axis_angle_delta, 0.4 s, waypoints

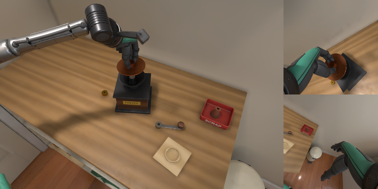R 441 -170 1131, 0 0 -100, 100 0 0, 96, tips 15 -12 123, 21 106 124, 4 106 125, -13 107 122, -28 104 102. L 566 368 1038, 1 0 -100, -92 -40 -1, 19, tips 16 -30 125, 24 -65 126, 7 -64 126, -10 -43 56, -22 -41 51. Base. Camera 270 3 1429, 43 46 -78, 70 -71 -3

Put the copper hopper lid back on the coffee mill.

right position: 0.0 0.1 0.0; rotation: -0.56 0.77 -0.29 0.1
left position: 0.0 0.0 -2.1; rotation: -0.07 0.99 0.07 0.5; gripper: 0.5; thumb: 0.2 -2.2 -0.7; index: -0.2 1.1 -0.3; middle: -0.1 1.2 -0.5; ring: 0.0 0.0 0.0; little: 0.0 0.0 0.0
base: 0.0 0.0 0.0
